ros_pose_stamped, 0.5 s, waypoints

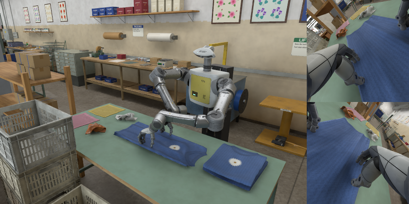R 492 27 833, 0 -2 -100, 26 -96 2, 58, tips 13 14 134, 25 88 135, 7 88 135, -11 89 131. L 694 81 832, 1 -2 -100, -26 97 -2, 59, tips 12 -13 134, 25 -89 135, 6 -88 135, -11 -89 131. Base. Camera 1401 1193 1600, -53 -78 -33, -82 57 -1
right_pose: {position: {x: 0.4918, y: 0.0272, z: 0.8328}, orientation: {x: 0.991, y: 0.134, z: 0.000, w: 0.012}}
right_gripper: {position: 0.0584}
right_thumb: {thumb_x: 0.0125, thumb_y: 0.0135, thumb_z: 0.1337}
right_index: {index_x: 0.0251, index_y: 0.0881, index_z: 0.1351}
right_middle: {middle_x: 0.0069, middle_y: 0.0882, middle_z: 0.1349}
right_ring: {ring_x: -0.0114, ring_y: 0.0889, ring_z: 0.1315}
left_pose: {position: {x: 0.6935, y: 0.0805, z: 0.8323}, orientation: {x: -0.130, y: 0.991, z: -0.011, w: 0.004}}
left_gripper: {position: 0.0593}
left_thumb: {thumb_x: 0.0124, thumb_y: -0.0130, thumb_z: 0.1340}
left_index: {index_x: 0.0249, index_y: -0.0885, index_z: 0.1355}
left_middle: {middle_x: 0.0064, middle_y: -0.0884, middle_z: 0.1351}
left_ring: {ring_x: -0.0114, ring_y: -0.0892, ring_z: 0.1313}
base: {forward: 0.0000, left: 0.0000, turn_left: 0.000}

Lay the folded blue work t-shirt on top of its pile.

right_pose: {position: {x: 0.4919, y: 0.0270, z: 0.8217}, orientation: {x: 0.991, y: 0.134, z: 0.000, w: 0.012}}
right_gripper: {position: 0.0588}
right_thumb: {thumb_x: 0.0123, thumb_y: 0.0132, thumb_z: 0.1337}
right_index: {index_x: 0.0250, index_y: 0.0883, index_z: 0.1351}
right_middle: {middle_x: 0.0068, middle_y: 0.0883, middle_z: 0.1349}
right_ring: {ring_x: -0.0114, ring_y: 0.0891, ring_z: 0.1315}
left_pose: {position: {x: 0.6940, y: 0.0802, z: 0.8171}, orientation: {x: -0.130, y: 0.991, z: -0.010, w: 0.000}}
left_gripper: {position: 0.0597}
left_thumb: {thumb_x: 0.0122, thumb_y: -0.0128, thumb_z: 0.1340}
left_index: {index_x: 0.0249, index_y: -0.0890, index_z: 0.1355}
left_middle: {middle_x: 0.0064, middle_y: -0.0886, middle_z: 0.1351}
left_ring: {ring_x: -0.0114, ring_y: -0.0894, ring_z: 0.1313}
base: {forward: 0.0000, left: -0.0002, turn_left: -0.001}
